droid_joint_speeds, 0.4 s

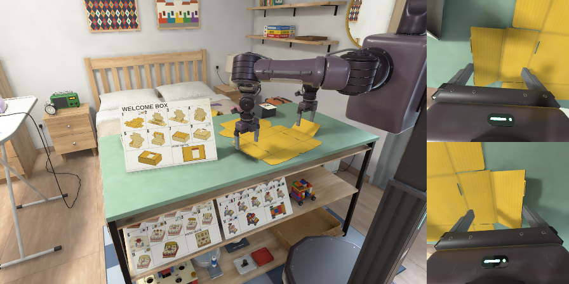R joints 90 40 -114 87 -65 3 137, 485 -222 69, 0 4 -100, 1 -100 -4, 110. L joints 90 41 -114 89 -65 3 139, 479 220 67, 0 -4 -100, 2 -100 4, 110. Torso joints 763. Base. Camera -313 929 613, 75 -49 -45, -55 -83 -2

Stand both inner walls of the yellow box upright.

[-0.05, 0.05, -0.02, -0.06, 0.05, -0.01, -0.10, 0.00, -0.05, 0.05, -0.02, -0.05, 0.05, -0.01, -0.10, 0.00, 0.000, 0.000, 0.000, 0.000]
